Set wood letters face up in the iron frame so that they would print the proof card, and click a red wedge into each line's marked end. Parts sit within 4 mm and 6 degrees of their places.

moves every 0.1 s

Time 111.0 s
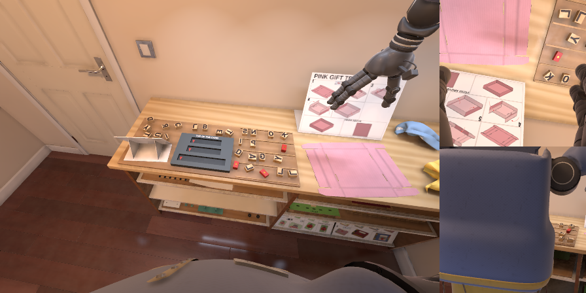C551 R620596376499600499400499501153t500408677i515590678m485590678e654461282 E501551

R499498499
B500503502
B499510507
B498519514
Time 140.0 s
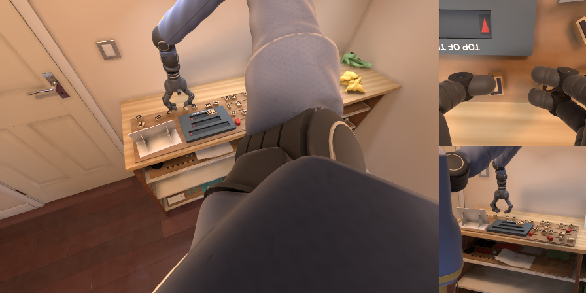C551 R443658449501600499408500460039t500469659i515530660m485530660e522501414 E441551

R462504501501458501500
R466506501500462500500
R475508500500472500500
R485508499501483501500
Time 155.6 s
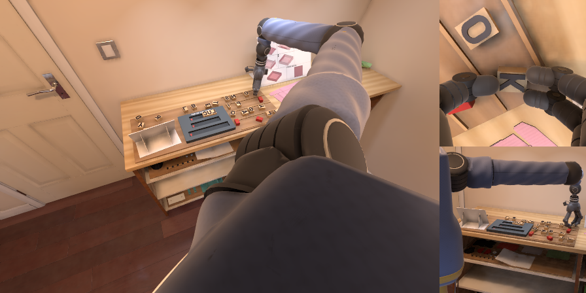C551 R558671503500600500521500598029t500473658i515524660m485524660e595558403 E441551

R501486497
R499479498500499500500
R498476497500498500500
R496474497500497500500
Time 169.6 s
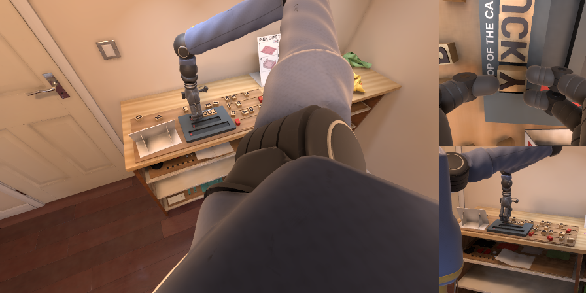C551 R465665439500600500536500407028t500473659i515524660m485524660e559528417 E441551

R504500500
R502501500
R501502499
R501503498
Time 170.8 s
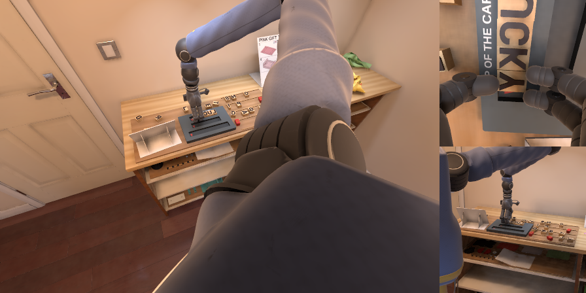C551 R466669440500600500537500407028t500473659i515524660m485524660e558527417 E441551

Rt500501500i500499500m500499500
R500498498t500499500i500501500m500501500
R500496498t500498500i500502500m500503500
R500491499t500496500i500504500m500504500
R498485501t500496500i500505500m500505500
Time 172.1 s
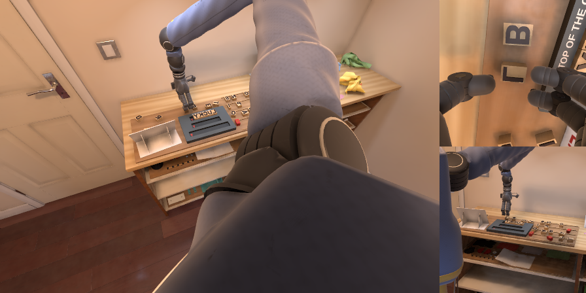C551 R450664459501600499548499412039t500468659i515529660m485529660e534518418 E441551

R502501499
hold
hold
hold
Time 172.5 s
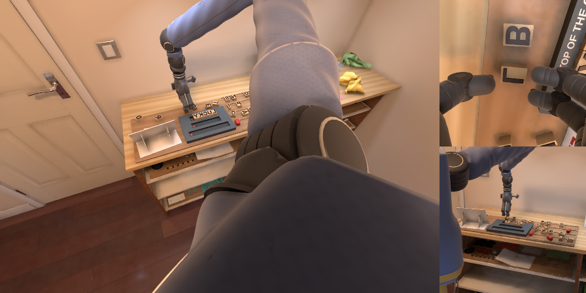C551 R450664459500600500548500412039t500468659i515529660m485529660e533518419 E441551

R499501498
R500504497500501500500
R500509497500502500500e491504501
R499512497500502500500e486500500
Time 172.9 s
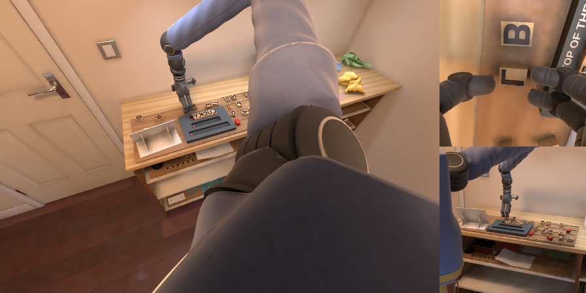C551 R449668459500600500547500412039t500468659i515529660m485529660e532518419 E441551

R499510498e488500500
R500506498e492503501
Re497504501
hold
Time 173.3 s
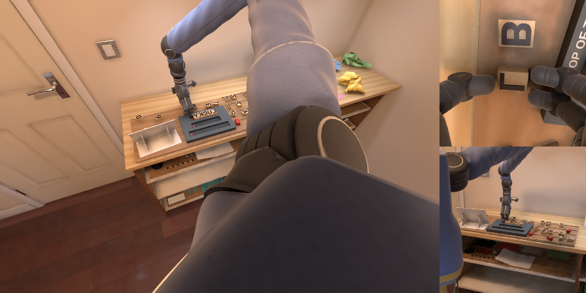C551 R449670458500600500546500411039t500468659i515529660m485529660e529518419 E441551

hold
Rt500506500i500496500m500496500
Rt500507500i500495500m500495500
Ri500495500
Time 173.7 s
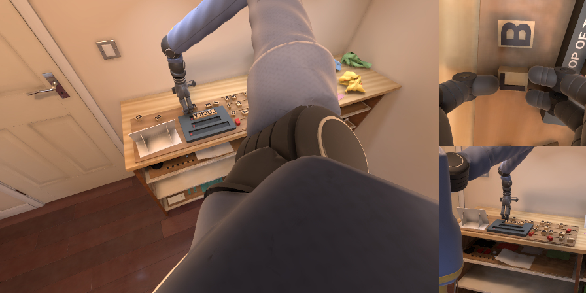C551 R449670458500600500546500411032t500473659i515527660m485527660e529518419 E441551

Ri500495500m500495500
Rt500497500i500501500m500499500
Rt500499498i500499499
Rt500501498i500499499m500499499
R500499499t500503499i500497499m500498499
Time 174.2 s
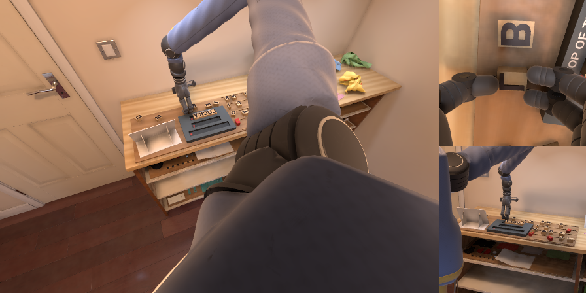C551 R449670458500600500546500411029t500473658i515525660m485524660e529518419 E441551

hold
hold
Rm500497499e494499500
Rt500503499e487491498
Re481484496
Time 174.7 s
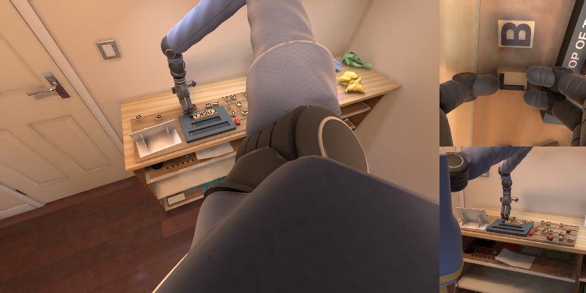C551 R449670458500600500546500411029t500473658i515524659m485524660e527516418 E441551

Re479483495
R500499498e479485495
Re478486495
Re476485494
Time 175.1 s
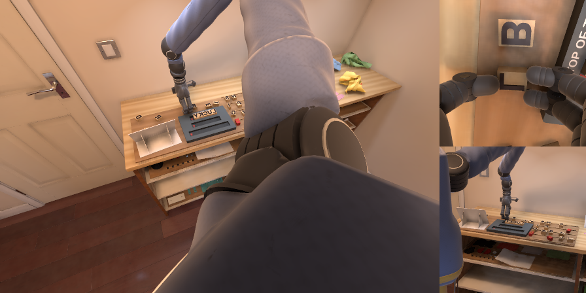C551 R449670458500600500546500411029t500473658i515524659m485524660e519507416 E441551

Re476486494
R500498499e479489494
R501493499e489492496
R501484498501501501500e500492497
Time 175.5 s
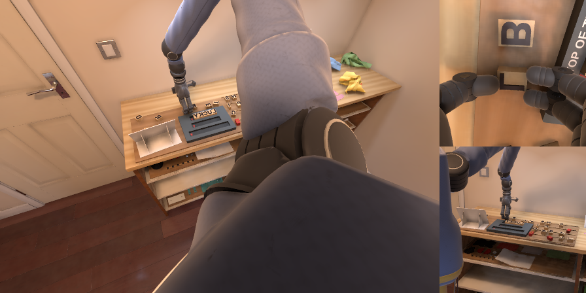C551 R450669459500600500546500411029t500473658i515524659m485524660e512501413 E441551

R503471497501504501500
R507465495500509500500
R513471492499520500500
R520484488499531500500
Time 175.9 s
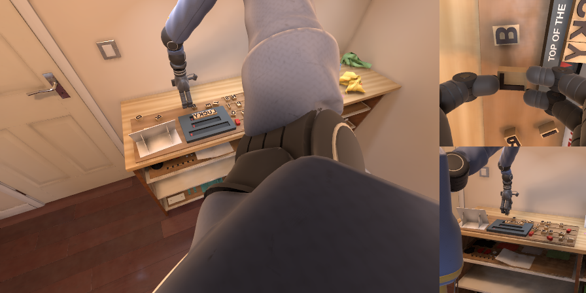C551 R452658457499600500532501405029t500473658i515524659m485524660e521494411 E441551

R526493486500541500500
R529498484500545500500
R530499482499547500500
R530498482499548500500
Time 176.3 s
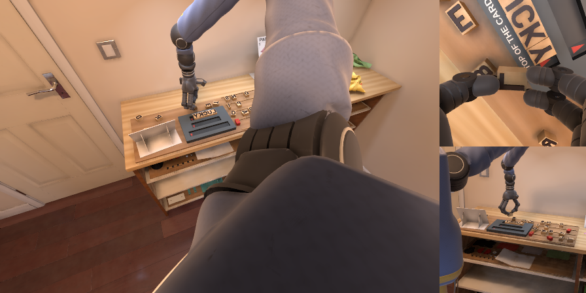C551 R464657450499600501468500405029t500473658i515524659m485524660e541499412 E441551

R530498482499548500500
R531499482499548500500e543523499
R531499482499548500500
R529498483500546500500
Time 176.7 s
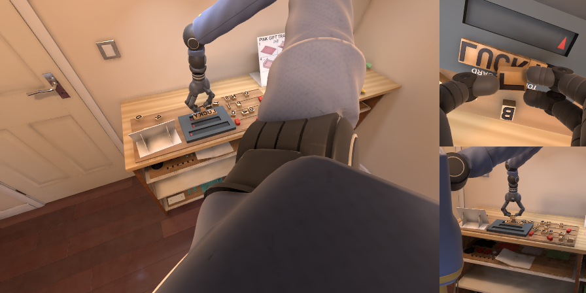C551 R476657443499600500414499449029t500473658i515524659m485524660e562508411 E441551

R528499484499544500500e532515494
R526499484499542500500e511488492
R525498484499541499500e500469490
R526497484500542499500e505476490
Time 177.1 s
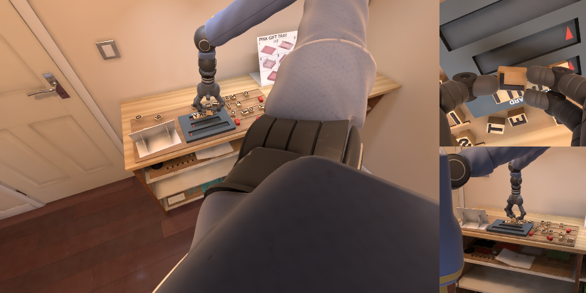C551 R487657437499600500401499511029t500473658i515524659m485524660e571506407 E441551

R527498484500542500500e519494490
R529499484499542501500e526502490
R529500485499542501500e524503490
R527500485499542500500e521499490
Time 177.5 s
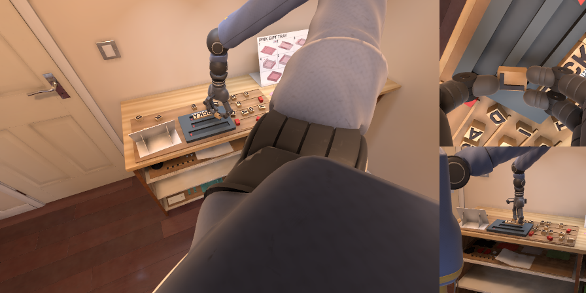C551 R498657431499600500421499561029t500473658i515524659m485524660e581503402 E441551

R523503485499538500500e519503492
R517507489500529500500e517512496
R511512492500518500500e510518501
R505514496
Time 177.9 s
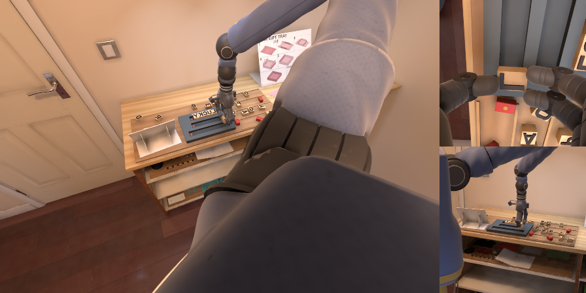C551 R506661426499600500462499592029t500473658i515524659m485524660e588505400 E441551

R502512499500502499500
R501507499
R500503498
hold
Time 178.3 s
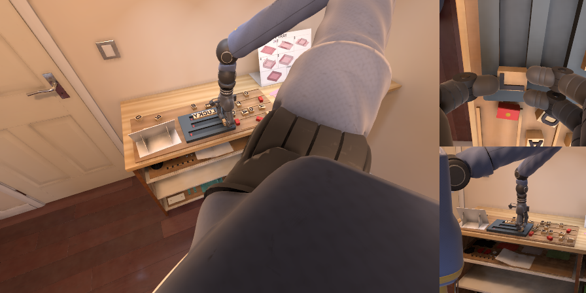C551 R507665426500600500464500593029t500473658i515524659m485524660e588509401 E441551

hold
hold
hold
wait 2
R501498499500500503500
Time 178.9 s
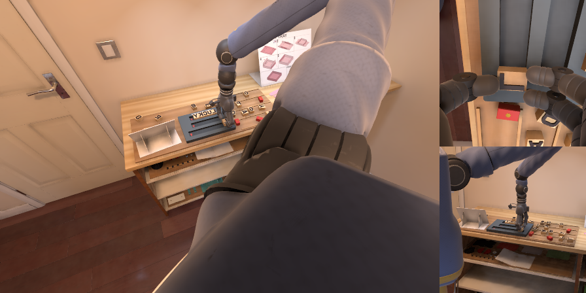C551 R507665426500600500463500593029t500473658i515524659m485524660e588509401 E441551

R504498500500500505500
R506498500500500504500
R505499500
R503501500
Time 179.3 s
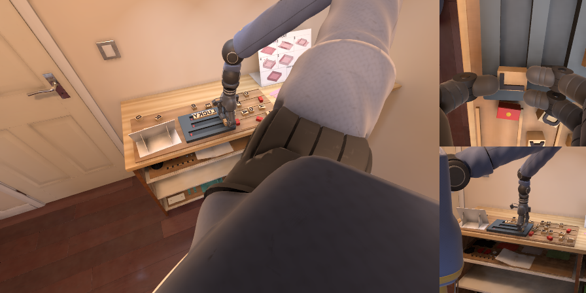C551 R508665427495600500463498593029t500473658i515524659m485524660e589505399 E441551

R501503500
R500504499
R501503499
R501502499
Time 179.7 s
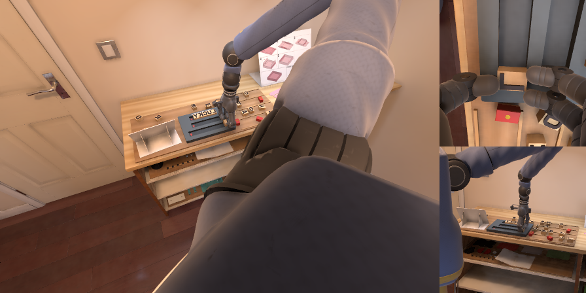C551 R509667427495600500463498593029t500473658i515524659m485524660e589507399 E441551

R501502499
R501502499
hold
hold
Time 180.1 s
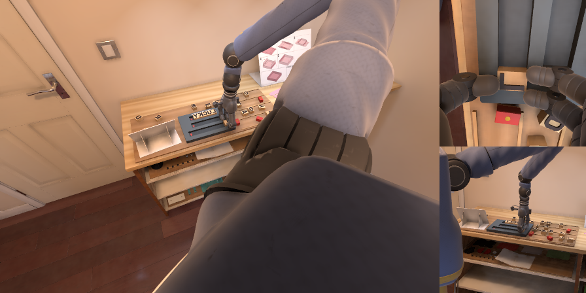C551 R509668427495600500463498593029t500473658i515524660m485524660e589508399 E441551

Rt500503498i500498500m500498500
Rt500501499i500499500m500499500
Rt500499500i500501500m500501500
Rt500498500i500502499m500502499
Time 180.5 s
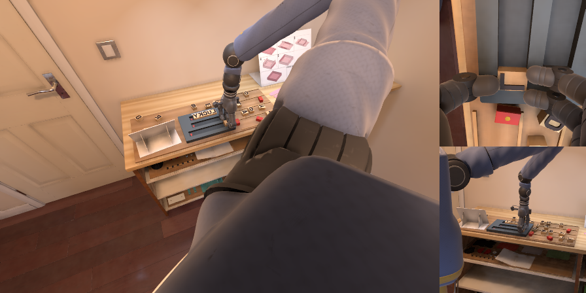C551 R509668427495600500463498593029t500473658i515524660m485524660e589508399 E441551

Rt500496501i500504500m500504500
Rt500496500i500504500m500505500
Rt500497500i500503500
Ri500502500
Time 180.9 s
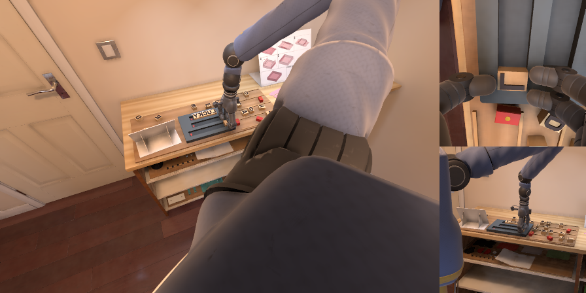C551 R509668427495600500463498593037t500469658i515528660m485529660e589508399 E441551

hold
R500498498
R500496498
R501492499
R502488500
